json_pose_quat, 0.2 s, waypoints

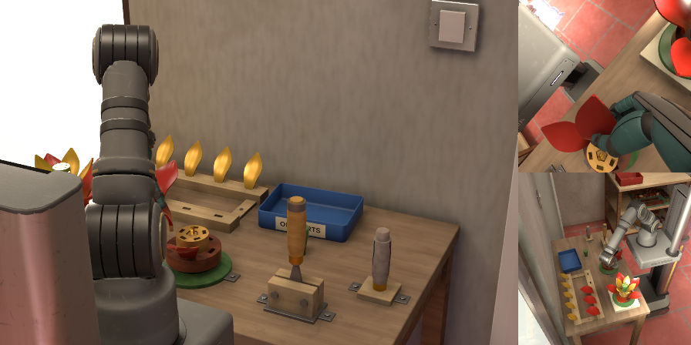R 343 140 925, -27 -87 -41, -29 48 -83, 4, tips 12 32 103, 18 48 103, 4 49 103. Base. Camera -697 -588 1592, 80 41 -43, 45 -89 -1
{"arm": {"position": [0.343, 0.140, 0.925], "rotation": [0.193, 0.053, -0.837, 0.509], "gripper": 0.004, "thumb": [0.012, 0.032, 0.103], "index": [0.018, 0.048, 0.103], "middle": [0.004, 0.049, 0.103]}, "base": [0.000, 0.000, 0.000]}

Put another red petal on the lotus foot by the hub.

{"arm": {"position": [0.339, 0.139, 0.896], "rotation": [0.183, 0.068, -0.837, 0.511], "gripper": 0.000, "thumb": [0.014, 0.040, 0.101], "index": [0.017, 0.043, 0.102], "middle": [0.003, 0.047, 0.102]}}
